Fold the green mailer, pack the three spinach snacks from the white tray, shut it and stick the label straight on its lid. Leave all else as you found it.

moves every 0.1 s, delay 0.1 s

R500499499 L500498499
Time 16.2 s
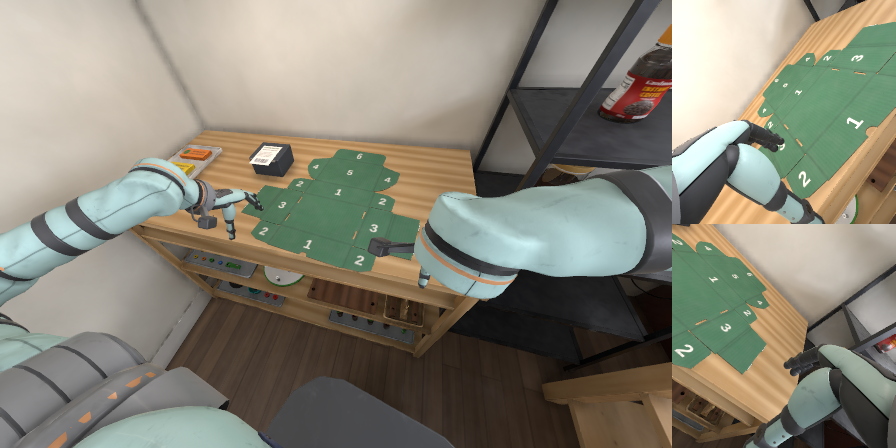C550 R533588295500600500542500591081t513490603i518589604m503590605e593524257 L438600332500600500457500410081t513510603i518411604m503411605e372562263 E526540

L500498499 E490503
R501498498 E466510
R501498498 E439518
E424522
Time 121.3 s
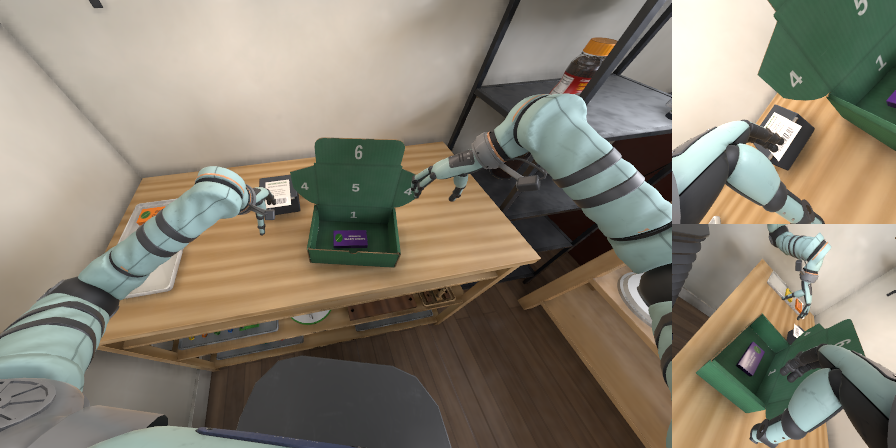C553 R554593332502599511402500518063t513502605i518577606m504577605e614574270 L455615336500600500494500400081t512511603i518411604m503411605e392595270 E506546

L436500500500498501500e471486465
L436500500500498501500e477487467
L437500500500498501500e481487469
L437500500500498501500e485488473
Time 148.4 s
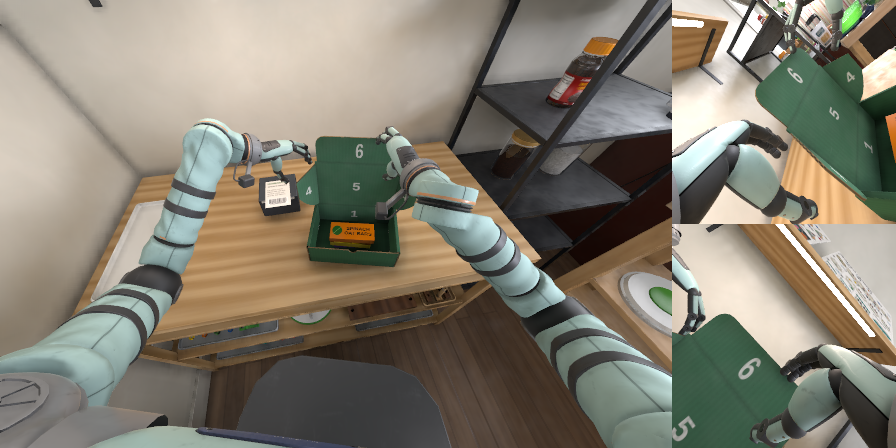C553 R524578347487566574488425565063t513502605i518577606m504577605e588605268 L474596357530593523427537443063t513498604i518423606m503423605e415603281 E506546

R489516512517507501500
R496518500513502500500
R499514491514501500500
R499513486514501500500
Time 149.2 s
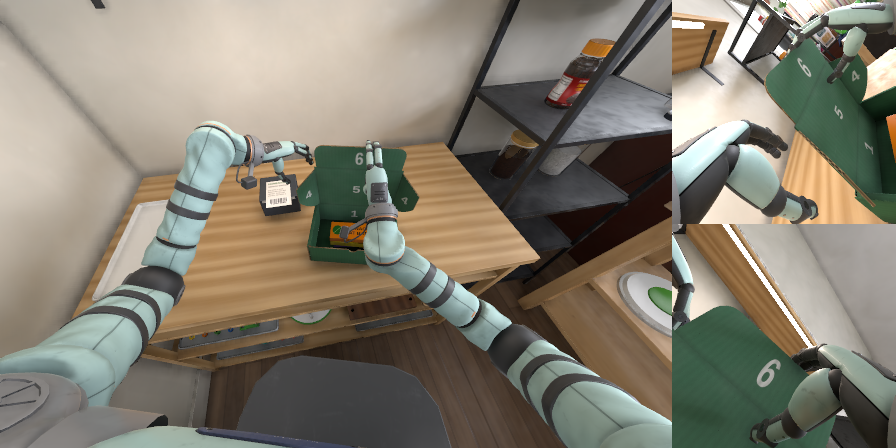C553 R518586349496521598500402521073t513502605i518591602m504583605e579617260 L475596358530593523427538443063t513498604i518423606m503423605e416604283 E506546

R502527493503500499500i500475505m500489501
R502524494i499477503m500492501e503503492
R502522495500501500500i499484501m500495500e502502494
R502520496
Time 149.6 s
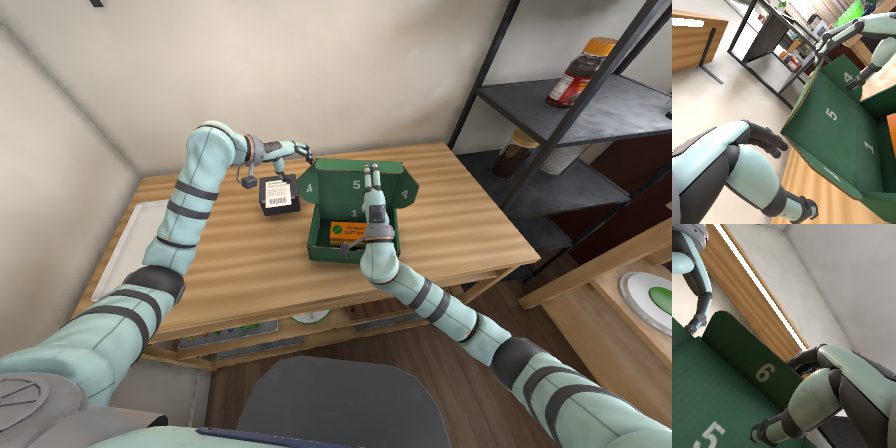C553 R518594345496514599499401514063t513502605i518577605m504577605e580619254 L475596358530593523427537443063t513498604i518423606m503423605e416603282 E506546

R502520500m500501500
R503515502i499494500m500503500
Ri499496500
R502493500i499497500m500502500
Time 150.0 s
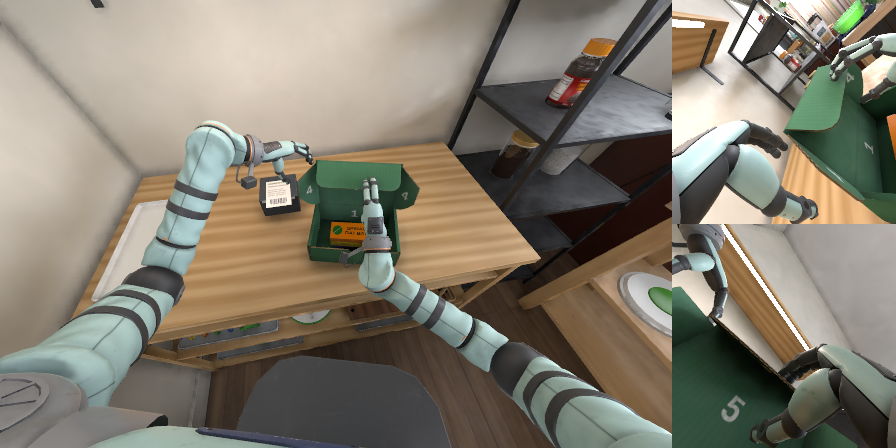C553 R518603344496513599500401513058t513502605i518571606m504574606e580620253 L475596358530593523427538443063t513498604i518423606m503423605e416603282 E506546

R503479497497501500500i499498500
R510469496490501499500i500499500
R517462497481500499500i500501500e514494501
R528464494474497499500i500502500e525488505
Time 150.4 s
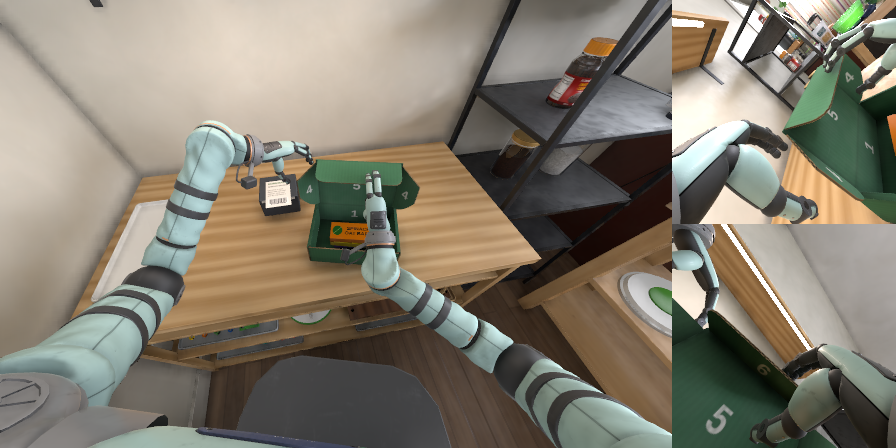C553 R520596343497521598499402521060t513502605i517571606m504577606e582620251 L475596358530593523427538443063t513498604i518423606m503423605e416603282 E506546

R538471490470494498500i500505500e537480508
R543477489468492496500i500505500e545469513
R544481492467490495500
R537492502469484494500i500502499
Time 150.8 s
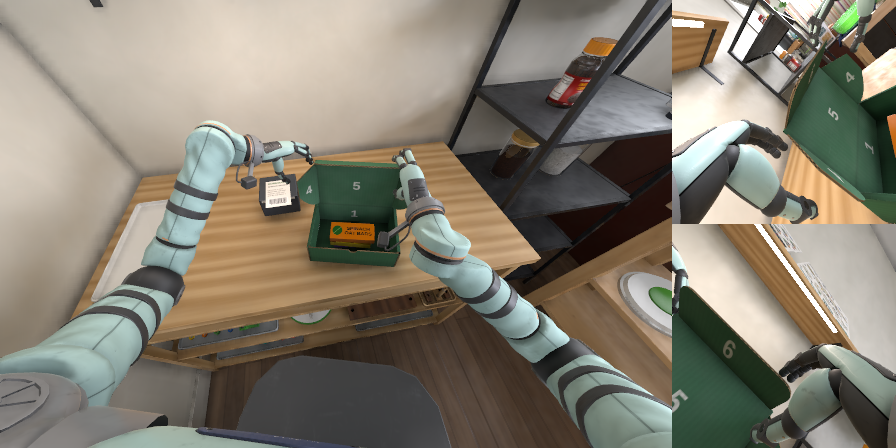C553 R533586340492555583494417555061t513502605i518574606m504577606e597611255 L475596358530593523427538443063t513498604i518423606m503423605e416603282 E506546

R528505515473477493500
R522514526478473493500e535440511
R518519532481471494500e516452517
R509521527487474496500e500472519
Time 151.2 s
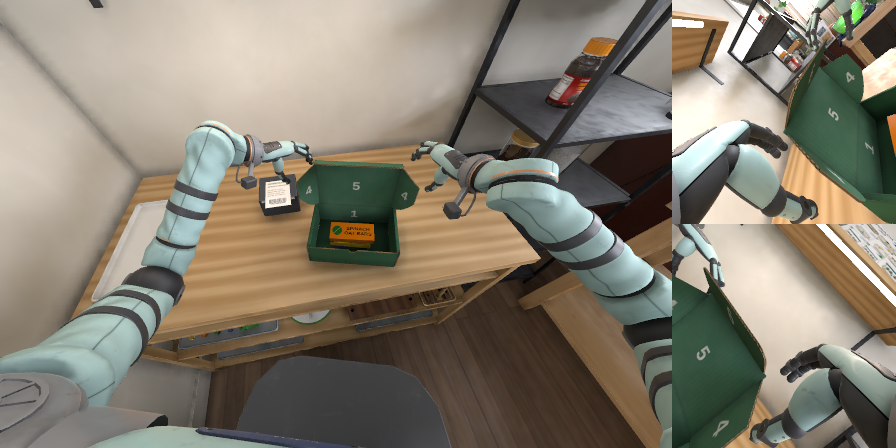C553 R547586343483586549466448579063t513502605i518577605m504577606e616586260 L475596358530593523427538443063t513498604i518423606m503423605e415603282 E506546

R497521517494479499500
R493515507498487500500
R496506501500495500500
hold
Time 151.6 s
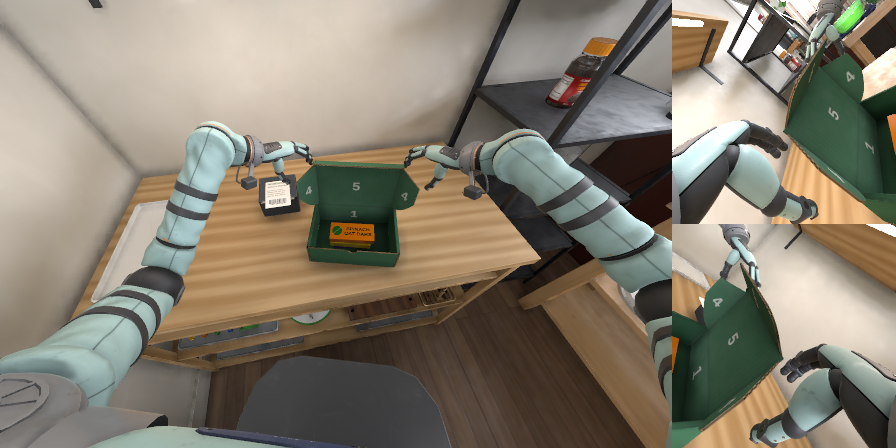C553 R549596352475593527436463567063t513502605i518577605m504577606e615579266 L475596357530593523427538443063t513498604i518423606m503423605e415603281 E506546

hold
hold
hold
hold
R499499499 L499499500
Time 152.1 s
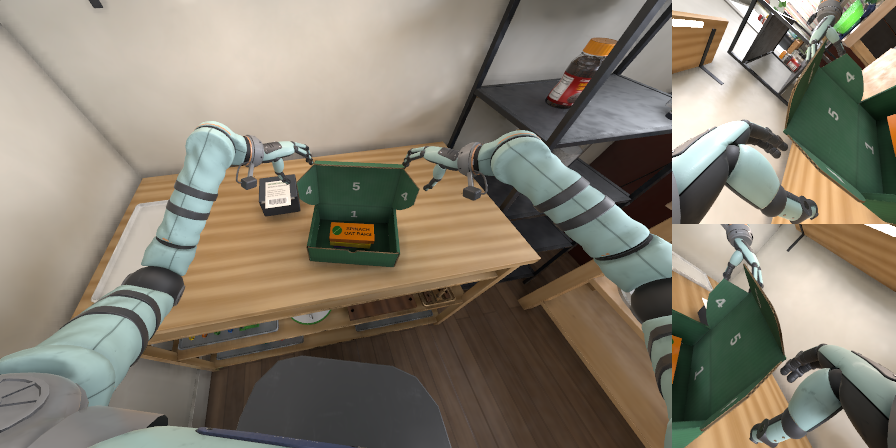C553 R549596353474593527435463566063t513502605i518577605m504577606e615580266 L475596357530593523427538443063t513498604i518423606m503423605e415603281 E506546

R499499499
hold
hold
R490499501 L510499499
R480500502500501500500 L520500500500501500500
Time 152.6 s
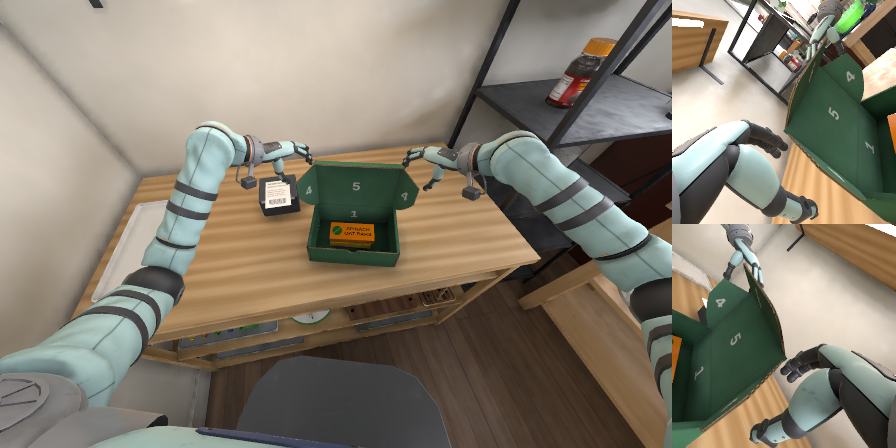C553 R548596353474593527435463566063t513502605i518577605m504577606e615580267 L475596358530593523427538443063t513498604i518423606m503423605e415603281 E506546

R477500501 L523500500
R477499500 L523500498
R477499499 L523499496
R479499496 L521498493e515504502
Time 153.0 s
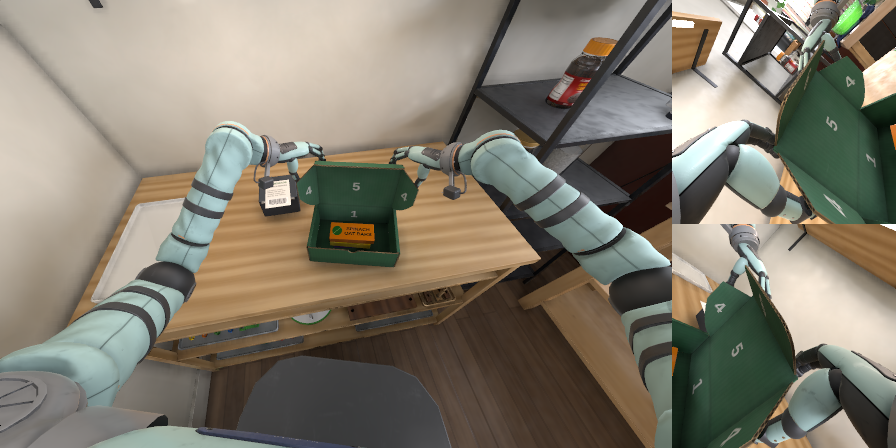C553 R540597354474593527436463567063t513502605i518577605m504577606e610581271 L483597358530593523427537443063t513498604i518423606m503423605e421603284 E506546

R484501486t501501500 L513500485
R491504477 L506503477
R495506473t503502500 L501506473t501498501
R496508472 L498509472
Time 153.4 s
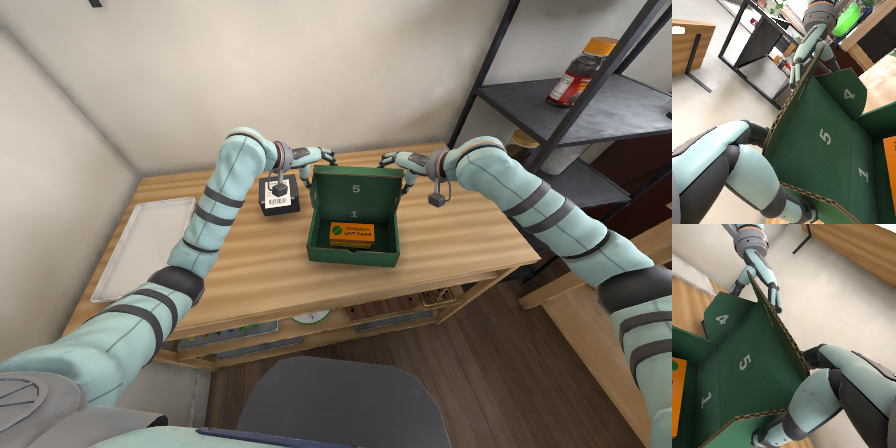C553 R533598348475593527436463567065t510500604i517577605m504577606e609583270 L491598352530593523427537443065t511500604i518423606m503423605e423606282 E506546

R497512474t504502500 L498512473t503497501
R498515477t504502500 L498515476
R498519480t504502500 L498519479e499516478
R498521482 L498521482t504498500e501516477
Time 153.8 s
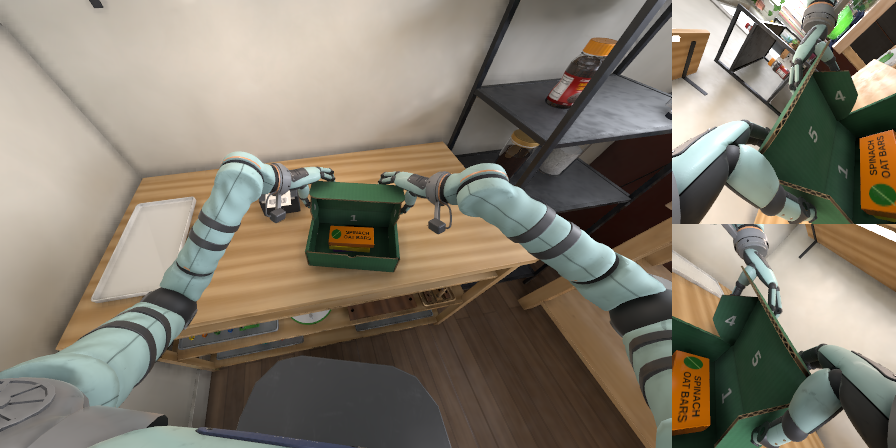C553 R532603338475593528436463567064t511501604i517577605m504577606e613588264 L490603341530593523427538443064t511499605i518423606m503423605e420612274 E506546

R498521484t504502501 L499521483
R499518486 L498518485
R504509490 L495511491t503499500
R510499495 L492503497499501501500t503499500
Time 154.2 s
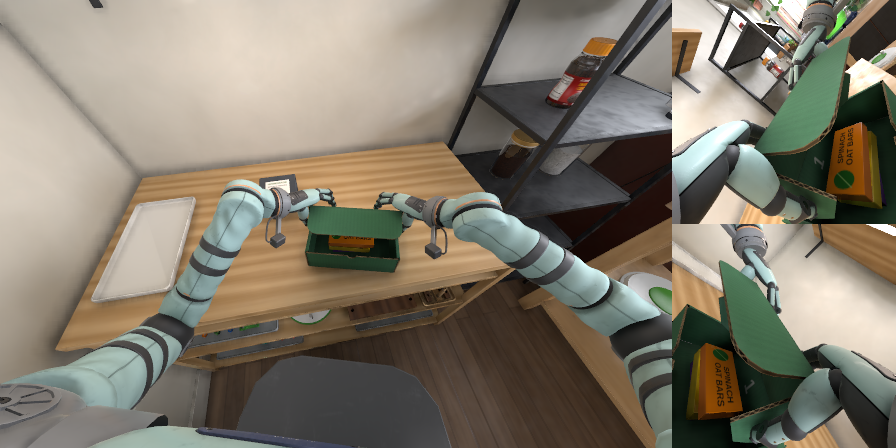C553 R531613331474593527436462567063t513502604i517578605m504577606e613594258 L489613334530593523427538443063t512498604i518422605m503423605e419618264 E506546

R515487496499500499500t501501500 L492497500495501507500i500503500
R516476495497500497500 L495494501490500513500
R510465493493500493500t498499500 L498492501487500517500t499501500i500504500
R501461492489501490500 L500490500485500520500t498501500i500505500
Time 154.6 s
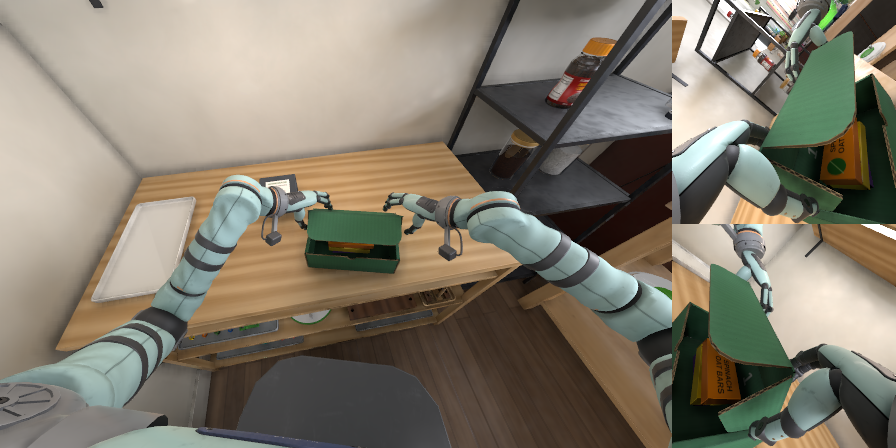C553 R537608329476594526435465568062t515503605i517577605m504577606e618588256 L486613334521597515423526441063t515497604i518420605m503423605e416614269 E506546

R486467492489503491500t498499500 L501491501486500519500e507466541
R473477492491506493500 L500492501489500515500
R465487493493508494500 L500495499494500508500i500504501
R461494493495509496500
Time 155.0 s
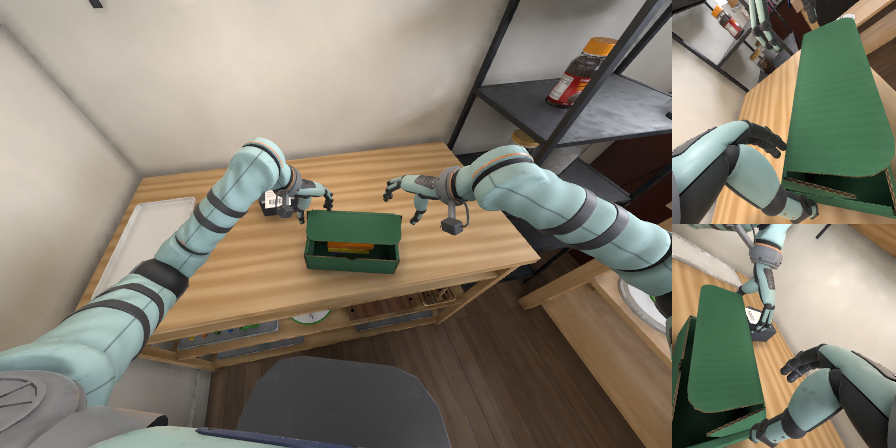C553 R533595325490599512435484575063t513502605i517577605m504577606e616573269 L486610334494600495421492440063t513498604i517422605m503423605e417600286 E506546

R465497494497508497500
R473497495497506498500 L499499499500500500500
R485498497 Li501503500
R495498498500501500500
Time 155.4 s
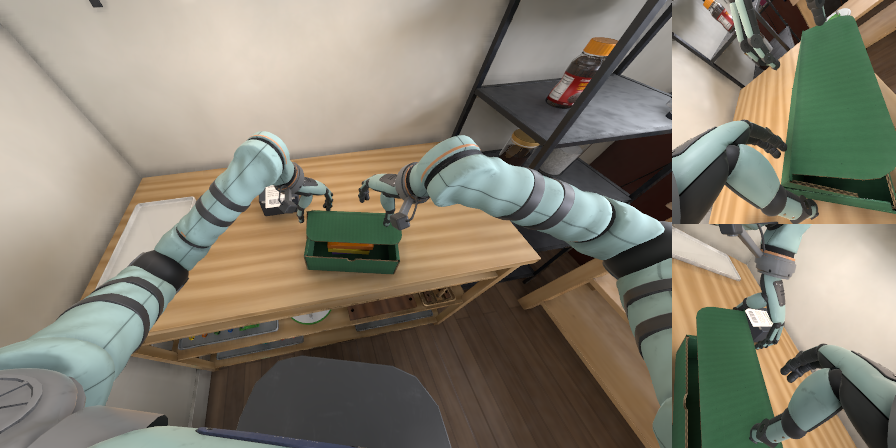C553 R519594323496600506444493583063t513502605i517577605m504577606e604569281 L486609334492599494421490439063t513498604i517423605m503423605e418599287 E506546

R500498499
L500499498
hold
Li500501500
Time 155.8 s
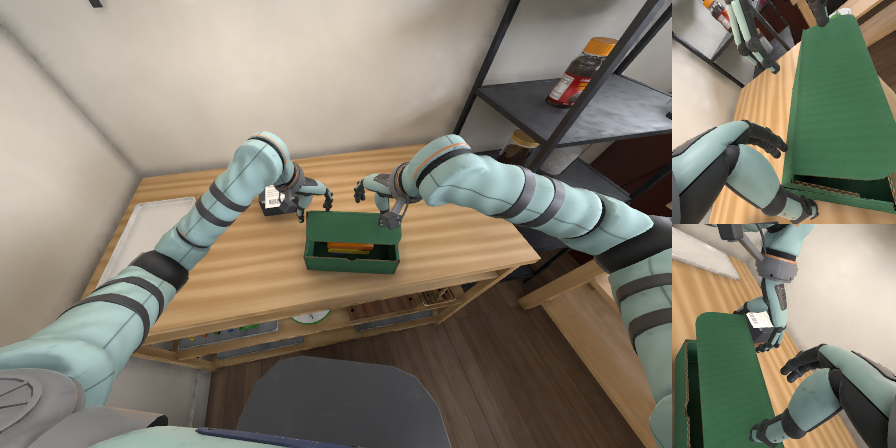C553 R517594323496600506445493583063t513502605i517577605m504577606e602569282 L486609334492599494421490439062t513498604i518424605m503423605e418599287 E506546

R495499496503501502500
R488500492510504506500 Li500501500
R484503490513505507500 Li500500501
R484507490510505506500
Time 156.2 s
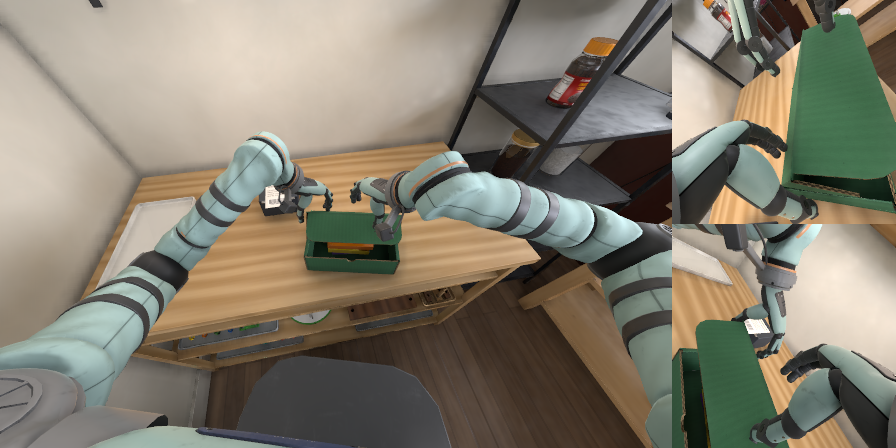C553 R515594322492599513448485584063t513502605i517577605m504577606e602572282 L486609334492599494421490439062t513498604i518424605m503423605e418599287 E506546

R488510494505503504500 L500497505500503500500
R494512498500501500500 L501495516501509498500
R499510500498500498500 L503498525502519496500i500500499
R500505500498500499500 L506505529503529494500i500499499e521499508
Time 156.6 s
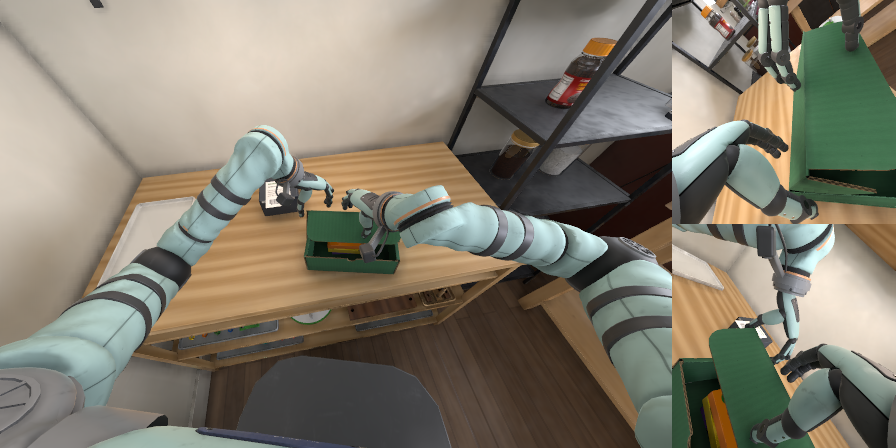C553 R510599320489597521453476585063t513502605i517577605m504577606e598579282 L486609339494600495415492448062t513498604i518424606m503423605e419598288 E506546

L515511528503531493500e531498510
R501499499 L527516524503526494500e538495513
Rt500499499 L536519519502519496500e542492513
L540519515502514498500e544489511
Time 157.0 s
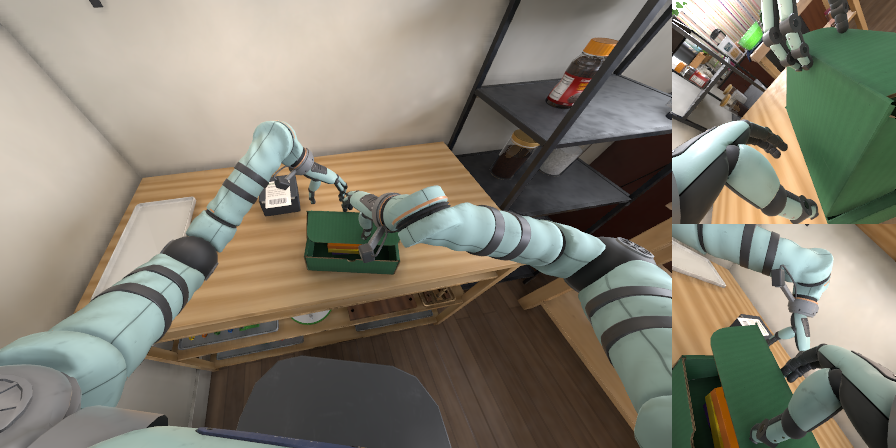C553 R510600320489597520452477585063t513502605i517577605m504577606e598580281 L495615351502600499401501487063t513498604i518423605m503423605e431596293 E506546

L536521510502509499500
L526526504501505499500
R500501498506500504500t499500500 L515526498
R501505496518500510500 L507521493501501500500
